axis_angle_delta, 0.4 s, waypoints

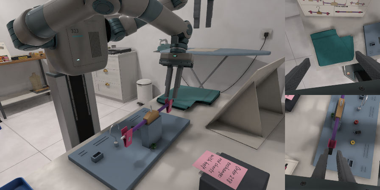R 574 63 142, 6 -40 -92, -99 -16 0, 23. L 561 370 395, 0 0 -100, 0 -100 0, 128. Camera 918 -494 396, -62 70 -36, 76 65 -5

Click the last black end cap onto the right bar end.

right position: -5.3 -2.9 4.0; rotation: 0.19 0.10 0.98 36.7; gripper: 3.3
left position: -0.1 -0.1 0.1; rotation: 0.64 -0.76 -0.02 0.1
